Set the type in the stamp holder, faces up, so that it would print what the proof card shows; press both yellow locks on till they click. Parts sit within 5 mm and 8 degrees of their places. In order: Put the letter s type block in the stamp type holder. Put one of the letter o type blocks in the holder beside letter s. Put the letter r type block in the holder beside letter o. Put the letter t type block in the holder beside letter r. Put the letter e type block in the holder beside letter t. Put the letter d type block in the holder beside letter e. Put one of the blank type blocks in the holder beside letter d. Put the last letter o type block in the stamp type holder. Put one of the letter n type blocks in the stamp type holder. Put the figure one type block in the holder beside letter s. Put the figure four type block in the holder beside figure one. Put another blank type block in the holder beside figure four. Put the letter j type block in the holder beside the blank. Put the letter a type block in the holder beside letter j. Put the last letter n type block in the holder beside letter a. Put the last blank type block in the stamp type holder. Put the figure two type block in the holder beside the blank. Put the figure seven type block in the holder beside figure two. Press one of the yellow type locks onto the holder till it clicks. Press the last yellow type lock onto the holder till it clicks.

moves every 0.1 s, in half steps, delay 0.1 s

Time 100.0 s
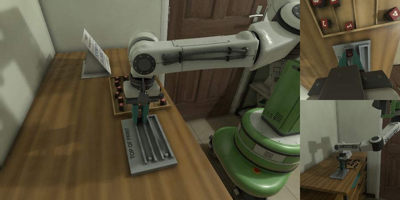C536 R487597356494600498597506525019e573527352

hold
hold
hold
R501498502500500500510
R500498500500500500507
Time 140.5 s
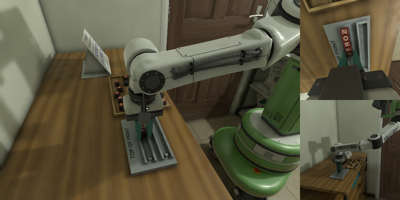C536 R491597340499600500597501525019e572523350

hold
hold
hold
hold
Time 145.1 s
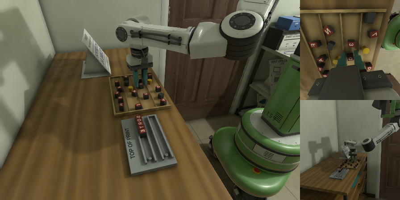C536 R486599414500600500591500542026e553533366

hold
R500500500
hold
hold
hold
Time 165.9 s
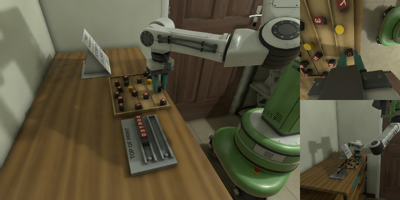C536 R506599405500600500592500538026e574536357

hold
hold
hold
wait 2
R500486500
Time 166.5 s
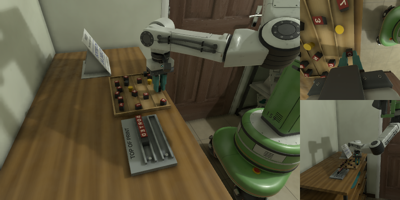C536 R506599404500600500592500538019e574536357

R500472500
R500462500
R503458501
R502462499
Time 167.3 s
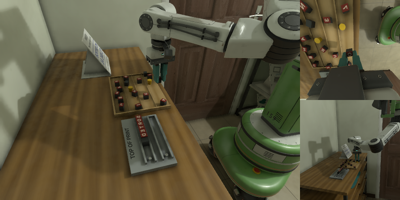C536 R506587403500600500592500538019e573531354

R487496425500504504500
R485498405498504505500
R483498388497506506500e537474477
R481498382498506508500e537474479
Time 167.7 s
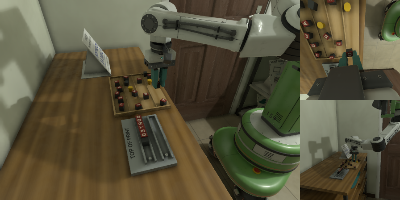C536 R503586387497600499593503535019e579527350

R481498382498506508500e531478485
R481500382498506508500e525482488
R481502382497506506500
R481502382497506506500
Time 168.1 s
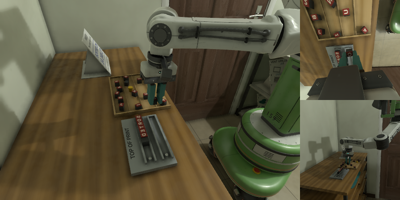C536 R499586362492600498595508531019e585522347

R482504386497506506500
R485510400497504506500
R488514417497504506500
R492514440
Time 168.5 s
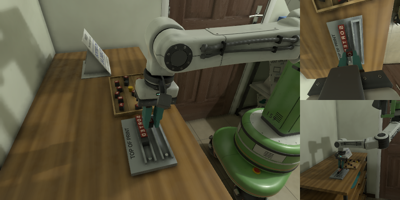C536 R496587337488599497595513527019e585520346

R493510460498502504500e493496499
R495506482
hold
hold
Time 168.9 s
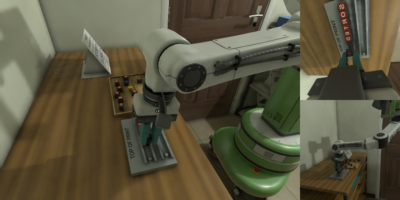C536 R495589327485599496596516525019e584520346

hold
hold
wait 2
R500518500500500500504
R501536497
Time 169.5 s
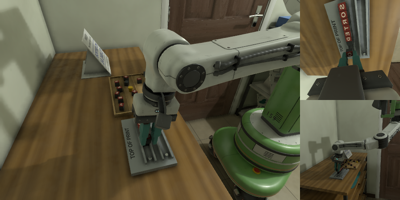C536 R495590328485599496596516525019e584520346

R502532499
R500516500
R503506501
R506502503
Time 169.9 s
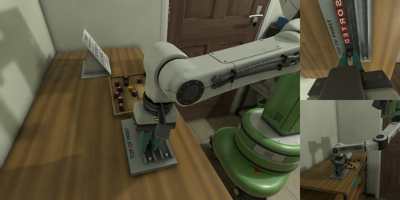C536 R495595327485599496596516525019e583523348

R505500502502500499500
R503502501502500496500
R503506501501500490500
R501508502503500485500
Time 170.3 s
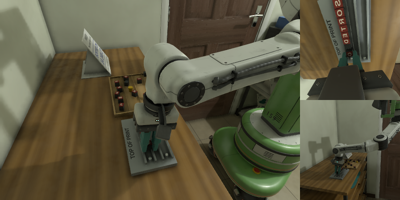C536 R495596328486599497596515525019e583523348

R498508505505500481500
R497508506506500478500
hold
R499500503500500496500
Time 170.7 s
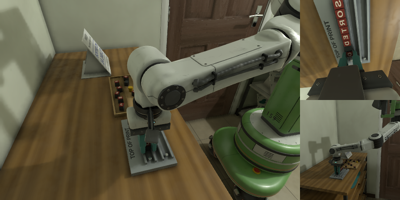C536 R494598328499600500597500525019e574521349

R502500499
R500500500
R500500500500500500510
R500500500500500500507
hold
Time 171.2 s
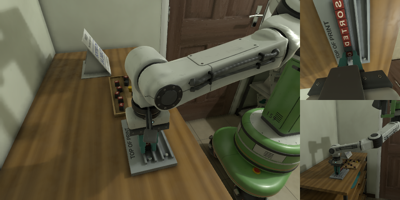C536 R494598328500600500597500525019e573521349

hold
hold
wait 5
R500498500
R500496500
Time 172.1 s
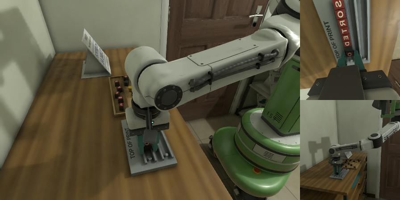C536 R494598328500600500597500525026e572521349

R500492500
R500482500
R501474502
R502470503
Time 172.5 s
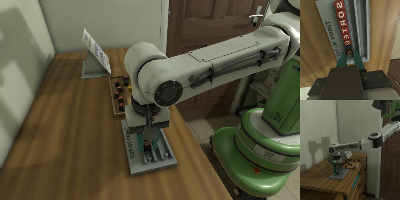C536 R494595328500600500597500526026e573520349

R499470507500502500500
R496474518500506500500e501484493
R494480533500512500500
R488484560502522499500
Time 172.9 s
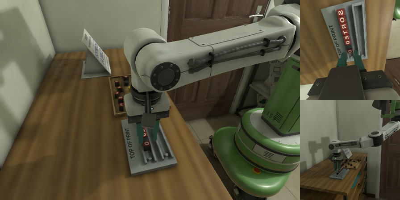C536 R494589331500600500597500522026e574517347

R483490583502532499500
R479494604500538500500
R478498619500542500500e473500509
R474500625500544500500
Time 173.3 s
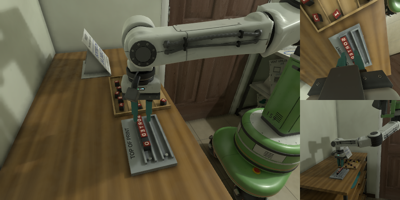C536 R490587350500600500600500498026e572518348

R474500625500542500500
R475504627502542499500
R475508622502542499500e445508529
R477512610500540500500e447504528
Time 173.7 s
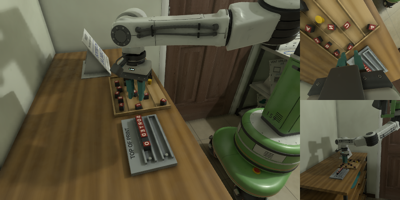C536 R484588377500600500594500466026e563519352

R482514590500536500500e453502527
R486514565500526500500
R491512542501516502500
R496506521
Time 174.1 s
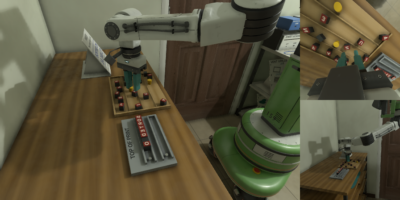C536 R480591395500600500584499445026e553520358

R498500505500502500500
hold
hold
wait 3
R502516499
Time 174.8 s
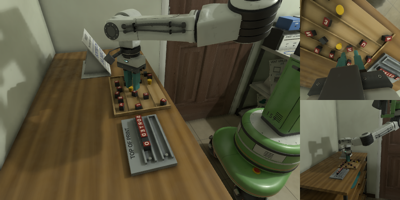C536 R479592396500600500583500444026e552520359

R503532501
R501536502
R500528500
R500516500
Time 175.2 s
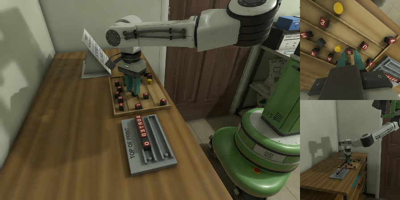C536 R480597396500600500583500444026e552523360

hold
hold
R500498500500500500474
R500500500
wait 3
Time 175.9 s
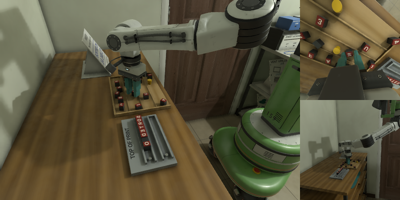C536 R480599396500600500583500444026e552524360

hold
hold
hold
hold
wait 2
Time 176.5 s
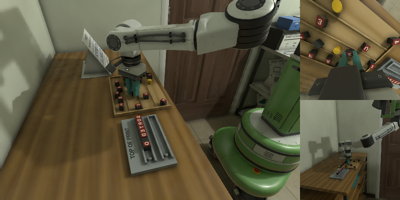C536 R480599396500600500583500444019e552524360

hold
R500486500
R500472500
R502460499
R502458499
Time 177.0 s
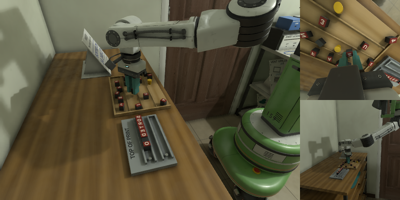C536 R480595396500600500583500444019e552523360

R501460497
R502468495
R503476485500494500500
R506482469501490502500
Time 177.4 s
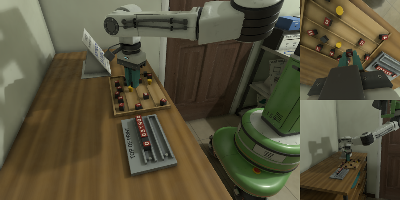C536 R480588395500600500583500444019e553519358

R512488447500482504500e533490477
R517494428500474504500e544492473
R519498409500468504500e555498471
R521500396499464507500e560502473
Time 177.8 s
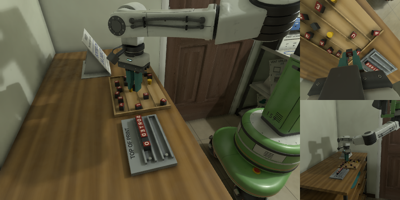C536 R483586383497600500591502458019e559518353

R524500388499464507500e562504476
R525500389499464507500e557500479
R523500390499464507500
R522498389501464506500
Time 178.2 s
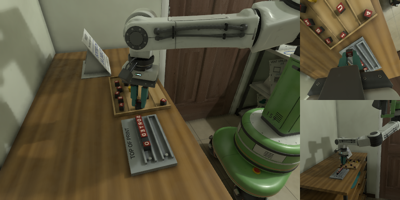C536 R488586359492600498598507484019e572518348

R524502388502464508500
R523508390502464508500
R521510403501468506500e523502496
R517514421501472506500e517500497
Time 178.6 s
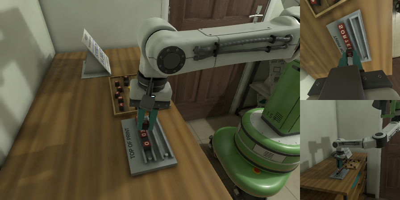C536 R493587335488599498599512511019e581519346

R512512445500478504500
R507510464500486504500
R504506482
R502502495500498500500
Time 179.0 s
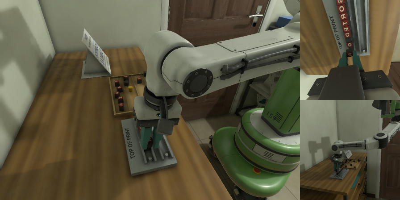C536 R496589324485599496596516525019e584520346

hold
hold
hold
R500500500
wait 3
R501518502500500500504
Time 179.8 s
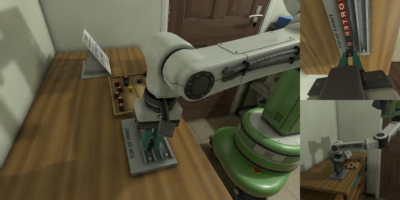C536 R496590324485599496596515525019e584520346

R501534502
R498530501
R500514500
R504506500
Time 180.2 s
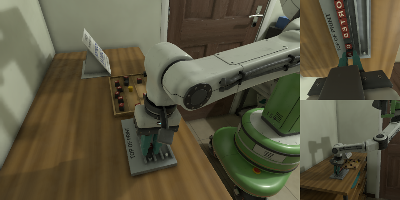C536 R496595324485599497596515525019e583523348

R507502501
R505500502
R504502502501500497500
R501506502501500490500
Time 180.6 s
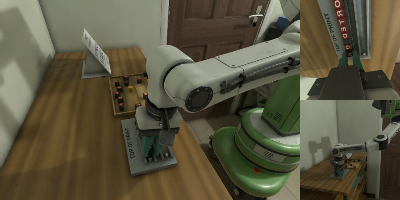C536 R496595324484599496596516525019e584523348

R499508503505500484500
R498508505505500481500
R497508506504500479500
hold
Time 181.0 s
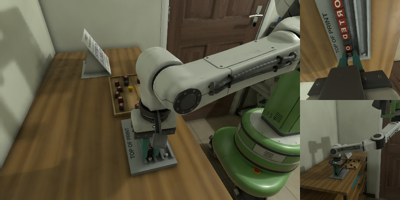C536 R496597324494600499597506525019e577522348

R499502503502500495500
hold
hold
R500500500500500500510
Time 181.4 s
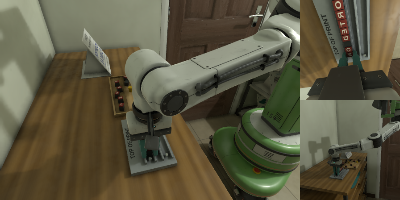C536 R495598325500600500597500525019e572521349

R500498500500500500507
hold
hold
hold
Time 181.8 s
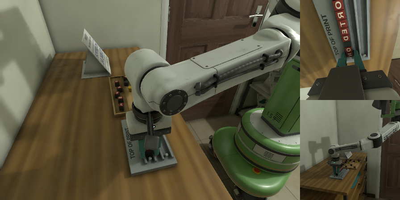C536 R495597325500600500597499525026e572521350

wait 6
R502496499
R502492499
R500484500
R499474503
R499470503
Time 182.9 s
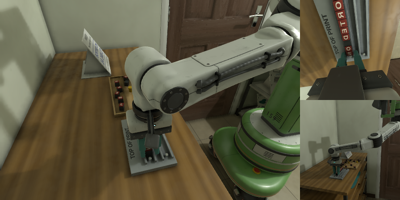C536 R495596325500600500597500525026e572520349

R500470504
R498474517500498500500
R495478532500496500500e508488493
R491484553500492500500
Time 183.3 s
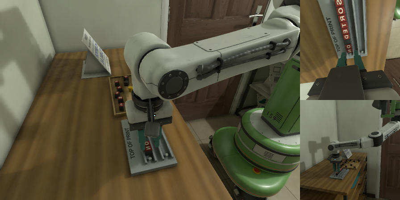C536 R495590327500600500597500526026e574518348

R489488573500488500500
R484494594500484500500
R483500608500484500500
R482506614500484500500e482516513
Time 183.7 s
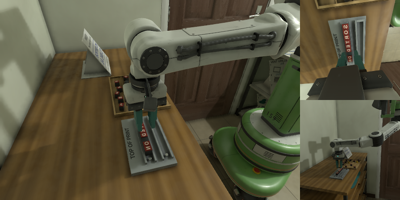C536 R492587342500600500594500534026e574518348

R481508612502484499500e477516516
R483512599502484499500e473518518
R487516583500486500500
R492514560500490500500
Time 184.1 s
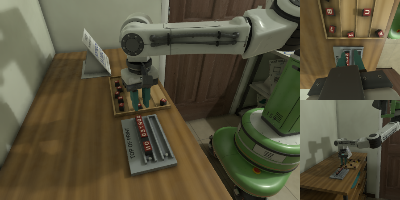C536 R488589365500600500589500545026e569522351

R495510540500494500500
R496504518
R498502505
R500500500
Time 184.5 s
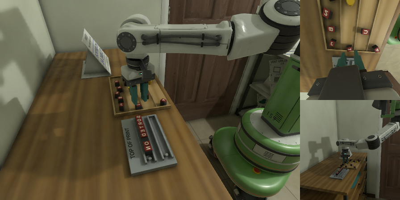C536 R487591374500600499587500550026e566525353

hold
hold
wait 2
R500516500500498500500
R500532500
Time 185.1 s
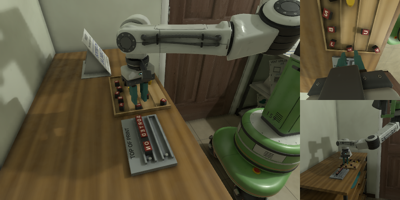C536 R487592374500600500587500550026e566525353

R500536500
R500528500
R501516502
hold
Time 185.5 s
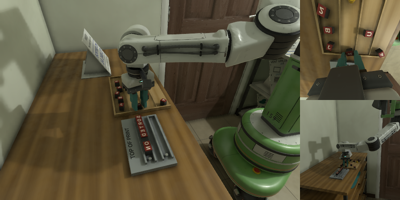C536 R487599374500600500586500550026e566528355

hold
R500500500500500500474
hold
hold
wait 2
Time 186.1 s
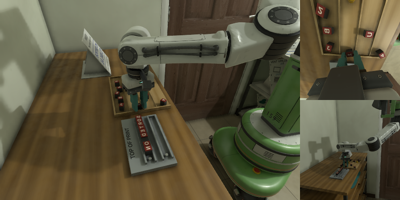C536 R487599374500600500586500550020e566529355

hold
hold
hold
R502486499
R502472499
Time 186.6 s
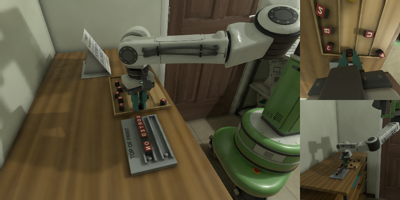C536 R487599374500600500586500550019e566529355

R500462500
R500458500e499476489
R499460498e500476488
R502466496e504484491
